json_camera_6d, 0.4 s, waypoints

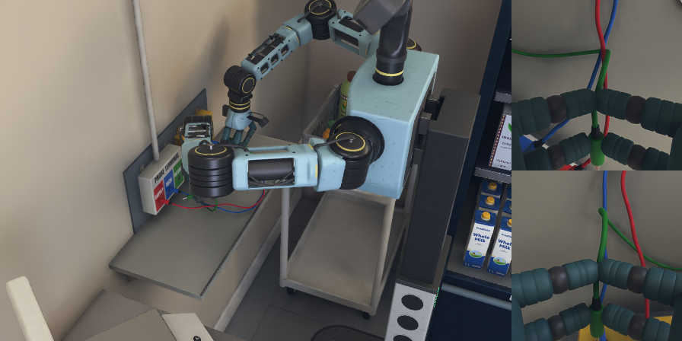R -49 -73 1805, -3 78 63, -49 54 -69, 0, tips 19 -6 109, 19 7 110, -19 11 109, -19 -11 109. L -144 71 1635, -2 79 62, 36 58 -73, 0, tips 19 5 109, 19 -7 109, -19 -11 109, -19 11 109. Camera 1152, -1 -79 -62
{"right": {"position": [-0.049, -0.073, 1.805], "rotation": [0.874, 0.324, -0.363, -0.486, 0.542, -0.686], "gripper": 0.000, "thumb": [0.019, -0.006, 0.109], "index": [0.019, 0.007, 0.110], "middle": [-0.019, 0.011, 0.109], "ring": [-0.019, -0.011, 0.109]}, "left": {"position": [-0.144, 0.071, 1.635], "rotation": [0.933, -0.208, 0.295, 0.360, 0.583, -0.728], "gripper": 0.000, "thumb": [0.019, 0.005, 0.109], "index": [0.019, -0.007, 0.109], "middle": [-0.019, -0.011, 0.109], "ring": [-0.019, 0.011, 0.109]}}

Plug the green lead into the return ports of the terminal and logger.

{"right": {"position": [-0.054, -0.066, 1.794], "rotation": [0.918, 0.271, -0.291, -0.396, 0.569, -0.721], "gripper": 0.000, "thumb": [0.019, -0.002, 0.106], "index": [0.019, 0.002, 0.106], "middle": [-0.019, 0.007, 0.106], "ring": [-0.019, -0.007, 0.107]}, "left": {"position": [-0.137, 0.048, 1.659], "rotation": [1.000, 0.005, 0.031, 0.021, 0.628, -0.778], "gripper": 0.000, "thumb": [0.019, 0.002, 0.107], "index": [0.019, -0.003, 0.106], "middle": [-0.019, -0.007, 0.106], "ring": [-0.019, 0.007, 0.106]}}
